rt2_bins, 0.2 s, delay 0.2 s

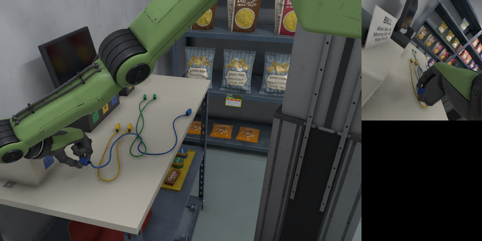R 293 -499 59, -33 7 -94, -93 -16 32, 11, tips 11 36 123, 25 60 125, 7 63 126, -10 43 56. Base. Camera 660 91 539, -70 -51 -49, -59 81 0

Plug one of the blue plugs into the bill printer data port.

0 128 128 128 128 128 128 255 128 128 128 128 128 128 128 128 128 128 128 128 128 128 128
